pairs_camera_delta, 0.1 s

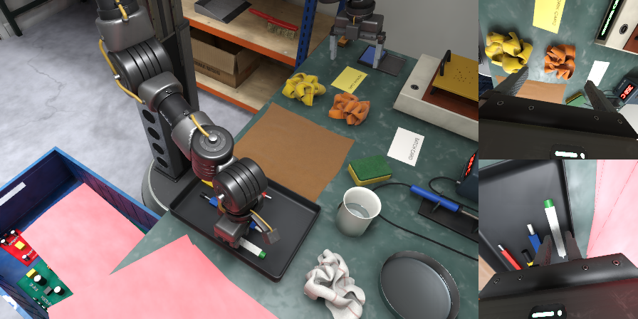R 0 170 747, 0 61 79, -56 66 -51, 26. L 319 -280 933, 14 68 72, 81 33 -48, 110. Base. Camera 741, 0 -61 -79

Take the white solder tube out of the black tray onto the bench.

R: position x=+0 y=+7 z=+9 rotation rx=-0.1 ry=+0.1 rz=-0.1 | L: position x=+0 y=+0 z=+0 | base forward=+0 left=+0 turn_left=+0.0
